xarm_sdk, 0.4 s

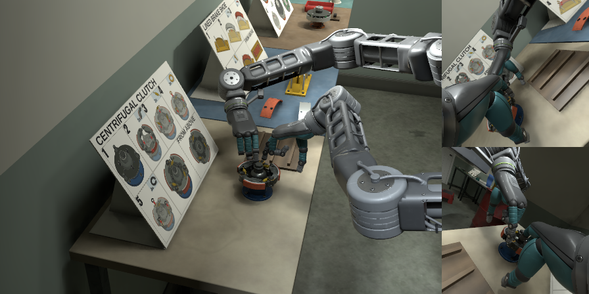R 497 -290 51, -11 34 -93, -8 93 35, 50, tips 16 2 125, 15 90 125, 6 44 74, -10 40 66. L 424 -252 70, 16 10 -98, -87 49 -9, 56, tips 15 2 124, 15 -95 126, 6 -43 74, -10 -40 66. Base. Camera 656 793 802, -6 -84 -55, -100 7 1
right.set_servo_cartesian([496.8, -290.1, 50.7, 159.2, -4.5, -173.3])
right.set_gripper_position(441)
right.move_thumb(15.7, 1.8, 124.9)
right.move_index(14.8, 89.8, 125.2)
right.move_middle(6.3, 43.5, 74.1)
right.move_ring(-9.8, 40.3, 66.1)
left.set_servo_cartesian([424.0, -251.5, 69.9, -174.6, 9.4, -118.5])
left.set_gripper_position(494)
left.move_thumb(15.2, 1.6, 124.0)
left.move_index(15.2, -94.8, 125.7)
left.move_middle(6.3, -43.5, 74.4)
left.move_ring(-9.8, -40.2, 66.1)
base.move(0.0, 0.0, 0.0)

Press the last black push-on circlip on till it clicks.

right.set_servo_cartesian([496.8, -289.7, 48.4, 158.1, -5.1, -173.2])
right.set_gripper_position(443)
right.move_thumb(15.6, 1.7, 124.9)
right.move_index(14.8, 89.9, 126.2)
right.move_middle(6.3, 43.6, 74.8)
right.move_ring(-9.8, 40.3, 66.2)
left.set_servo_cartesian([425.1, -249.9, 60.1, -174.6, 9.3, -118.5])
left.set_gripper_position(495)
left.move_thumb(15.3, 1.7, 124.0)
left.move_middle(6.3, -43.5, 74.5)
left.move_ring(-9.8, -40.2, 65.8)
base.move(0.1, 0.0, 0.0)
